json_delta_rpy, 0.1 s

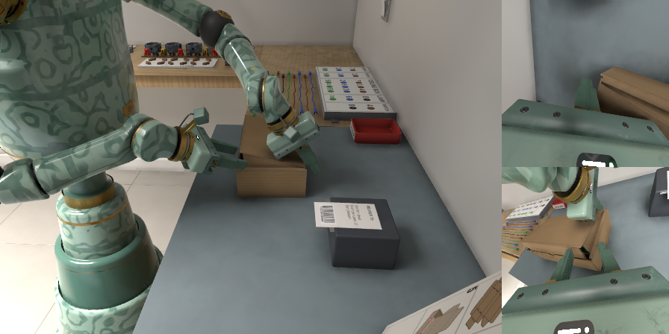R 393 -52 107, 74 50 -44, 48 -86 -18, 46. L 570 -8 63, 57 1 -82, -82 -2 -57, 0. Base. Camera 506 -801 518, -9 86 -50, 100 10 -2

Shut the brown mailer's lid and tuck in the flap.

{"right": {"position": {"x": -5.1, "y": -11.7, "z": 5.4}, "rotation": {"roll": -2.5, "pitch": -1.3, "yaw": 0.5}}, "left": {"position": {"x": 0.7, "y": 0.1, "z": 1.6}, "rotation": {"roll": 0.0, "pitch": -3.0, "yaw": 0.2}}}
